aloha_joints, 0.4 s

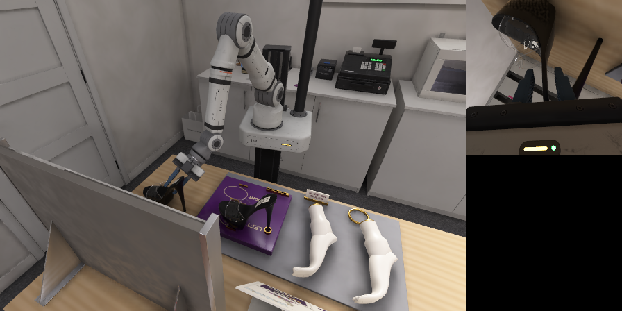R joints 21 37 125 -158 39 132, 601 -259 95, 66 -50 -57, 17 83 -53, 30. Torso joints 594. Base. Camera 1154 132 702, -77 -22 -59, -26 96 -2
[0.360, 0.644, 2.184, -2.761, 0.673, 2.311, 0.27, 0.594, 0.000, 0.000, 0.000]

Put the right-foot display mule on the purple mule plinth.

[0.360, 0.644, 2.184, -2.761, 0.673, 2.311, 0.00, 0.594, 0.000, 0.000, 0.000]
